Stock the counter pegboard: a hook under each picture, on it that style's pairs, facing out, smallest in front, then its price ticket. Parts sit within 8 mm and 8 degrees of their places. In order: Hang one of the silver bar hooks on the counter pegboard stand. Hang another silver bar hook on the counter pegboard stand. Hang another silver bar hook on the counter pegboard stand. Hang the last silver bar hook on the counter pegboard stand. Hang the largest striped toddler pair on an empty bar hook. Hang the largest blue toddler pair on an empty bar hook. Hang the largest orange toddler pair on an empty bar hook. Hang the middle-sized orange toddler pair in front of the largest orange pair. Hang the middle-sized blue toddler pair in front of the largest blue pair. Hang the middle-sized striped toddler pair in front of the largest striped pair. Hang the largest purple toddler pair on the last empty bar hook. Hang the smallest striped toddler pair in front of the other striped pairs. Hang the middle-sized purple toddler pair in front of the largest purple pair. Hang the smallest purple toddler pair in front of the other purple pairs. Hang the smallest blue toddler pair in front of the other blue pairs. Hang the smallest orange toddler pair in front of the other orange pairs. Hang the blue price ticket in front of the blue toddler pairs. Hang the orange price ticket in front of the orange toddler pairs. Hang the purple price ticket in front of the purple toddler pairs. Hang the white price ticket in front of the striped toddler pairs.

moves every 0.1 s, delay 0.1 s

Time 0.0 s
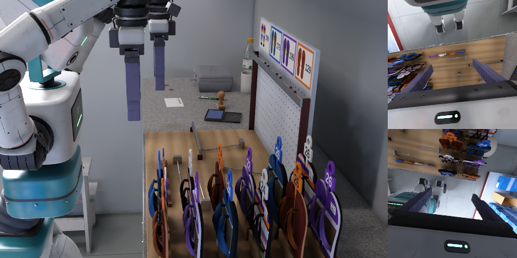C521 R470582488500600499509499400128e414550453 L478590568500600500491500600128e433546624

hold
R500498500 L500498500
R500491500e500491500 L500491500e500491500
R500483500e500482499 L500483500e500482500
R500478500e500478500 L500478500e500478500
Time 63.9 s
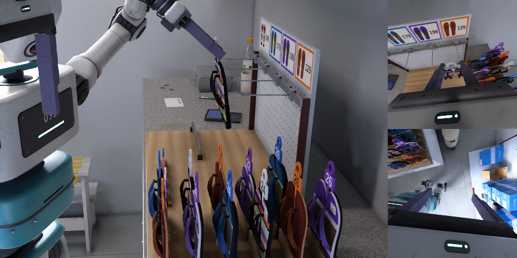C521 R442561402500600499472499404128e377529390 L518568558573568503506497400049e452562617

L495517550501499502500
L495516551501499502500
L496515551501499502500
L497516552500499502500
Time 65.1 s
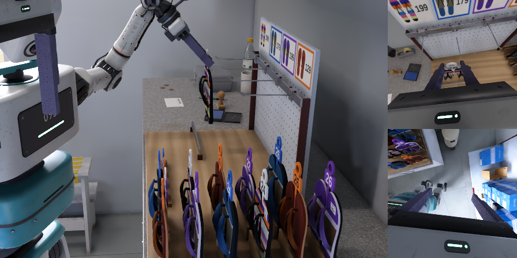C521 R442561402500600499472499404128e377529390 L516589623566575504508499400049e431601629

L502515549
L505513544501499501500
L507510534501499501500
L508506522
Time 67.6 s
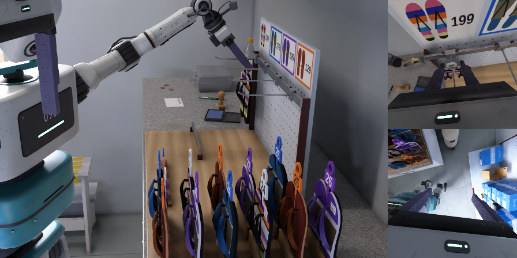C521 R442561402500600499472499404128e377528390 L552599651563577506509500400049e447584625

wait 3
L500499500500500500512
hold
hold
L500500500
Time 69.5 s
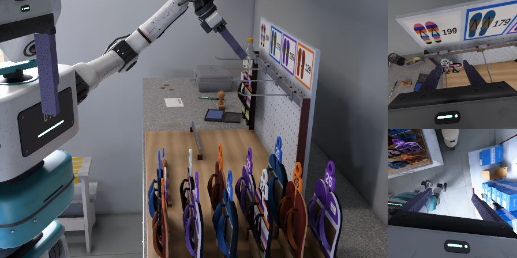C521 R442561402500600499472499404128e377528390 L543585641565576507510500401068e445585626

L512495448501499500500
L513498448500499499500
L512498448e510488494
L510497448500500500500e510483493
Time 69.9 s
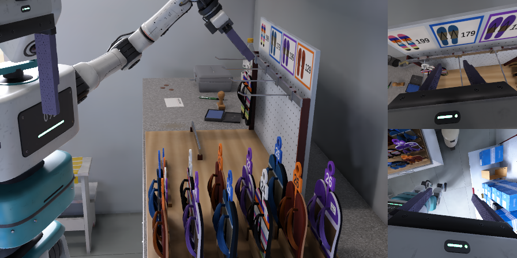C521 R442561402500600499472499404128e377528390 L547582619565575510513502401068e448582624

L508495448501501500500e514485491
L506496447e516485489
L504496447501502500500e516484488
L501494448e516482486
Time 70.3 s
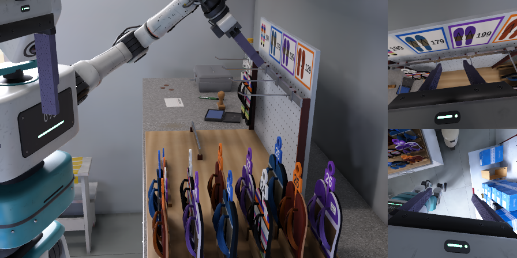C521 R442561402500600499472499404128e377529390 L550581595565575510512503401068e455575620

L498495447500503500500e516482485
L497497447500503500500e516482483
L497501447500502501500
L496504447500502501500
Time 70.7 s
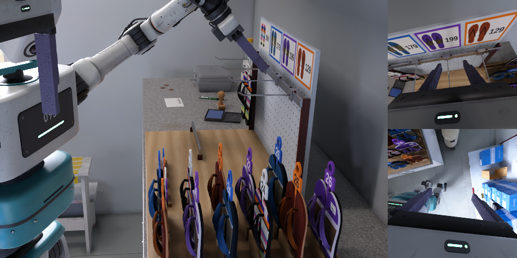C521 R442561402500600499472499404128e377529390 L549579572566575509509504401068e462567613

L495508447
L494511448
L494513449499500501500e517487476
L493515450498500501500e516487475
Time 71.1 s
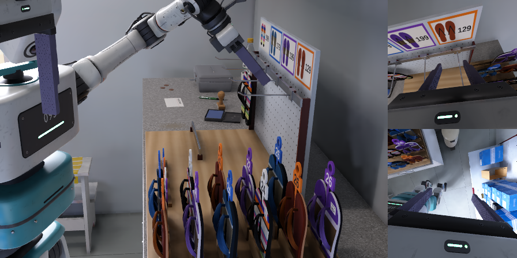C521 R442561402500600499472499404128e377529390 L547582548565575509508505400068e470561603

L493517450e516490473
L493519450498500500500e517492470
L495521451
L498524453498500501500
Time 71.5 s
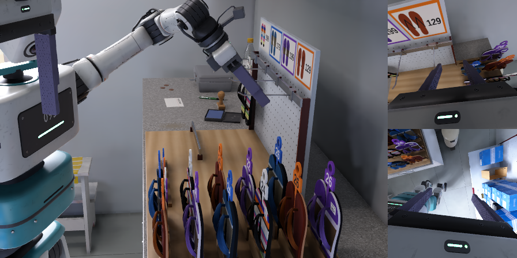C521 R442561402500600499472499404128e377529390 L544589526565576507508503400068e477555590

L503527459
L507527466499500500500
L509523479499500500500
L509517490
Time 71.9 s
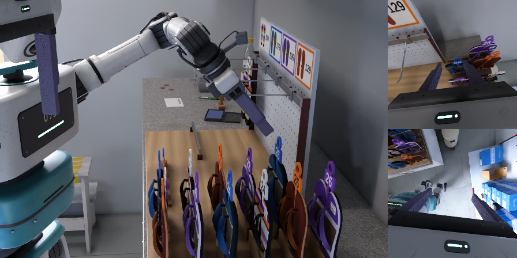C521 R442561402500600499472499404128e377529390 L544601507564577507509501400068e485556576

L506510498
L503504500
hold
hold
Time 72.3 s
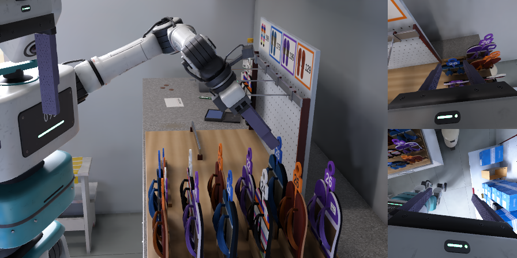C521 R442561402500600499472499404128e377529390 L547606505564577506509500400068e486558574

hold
L504505500
L508512500
L513518500
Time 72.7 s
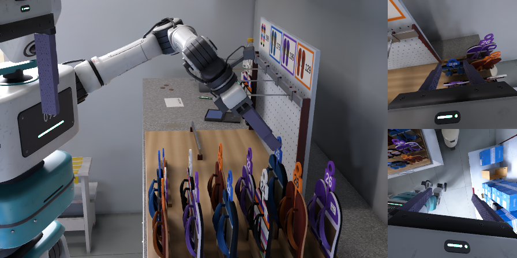C521 R442561402500600499472499404128e377529390 L548607505564577506509500400068e487559574

L516519501e503507498
L513515501
L508510501
hold
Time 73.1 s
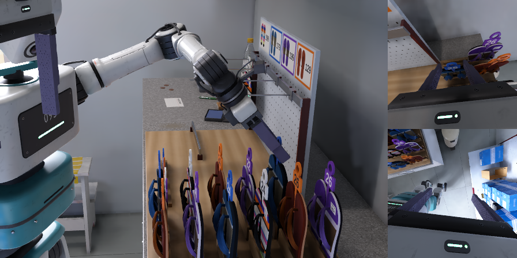C521 R442561402500600499472499404128e377529390 L554615505564577506509501400068e488562573

L501501501
L500500500
L500500500500500500477
hold
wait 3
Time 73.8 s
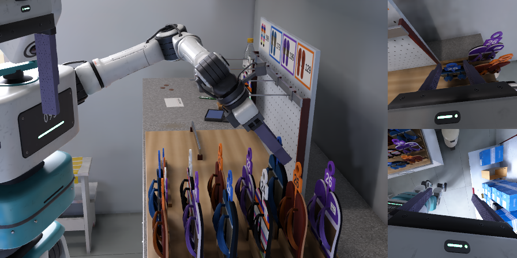C521 R442561402500600499472499404128e377529390 L554615505564577506509500400068e488563573

hold
hold
hold
L500500500500500500495
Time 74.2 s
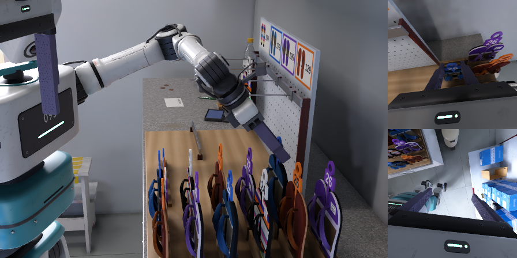C521 R442561402500600499472499404128e377529390 L554615505564577506509500400050e488563573

hold
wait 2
L500491500
L500482500
L500473499
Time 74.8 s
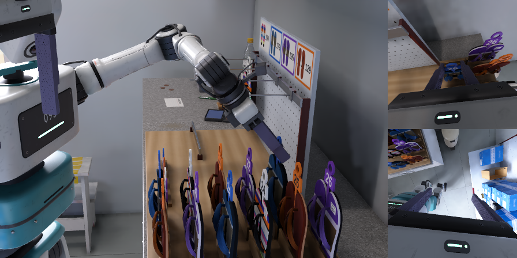C521 R442561402500600499472499404128e377529390 L554614505564577506509501400049e488562573

L499467500
L496460505500500498500
L492456509501500496500
L489452512501500495500
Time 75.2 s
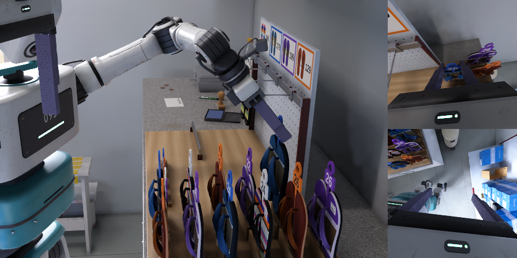C521 R442561402500600499472499404128e377529390 L554600506565576506509500400049e486557573

L487450513501500496500e485479509
L485450514501500496500
L482451515500500495500
L476455517499501495500
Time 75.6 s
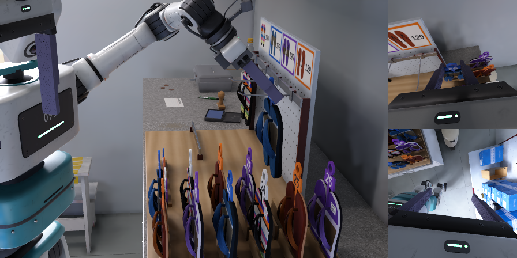C521 R442561402500600499472499404128e377529390 L548578512569572507508501400049e480549577

L470462519497501496500
L465474519495502498500
L463486520494502500500
L467499528494501501500e482510536
